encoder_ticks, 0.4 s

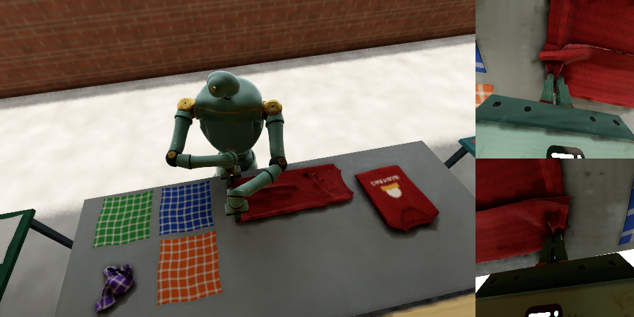R joints 88 8 -88 105 -144 115 42, 409 31 817, 1 0 -100, 27 -96 0, 4. L joints 84 12 -68 65 105 -119 -76, 616 88 817, 1 0 -100, -27 96 0, 7. Torso joints 219. Base. Camera 1124 187 1955, -61 -10 -78, -10 99 -4
3052,2143,1047,3238,415,3353,2526,4,3004,2188,1275,2786,3246,689,1178,7,219,0,0,2048

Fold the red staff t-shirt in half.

3048,2138,1044,3234,412,3350,2527,5,3001,2189,1274,2783,3243,690,1173,6,219,0,0,2048
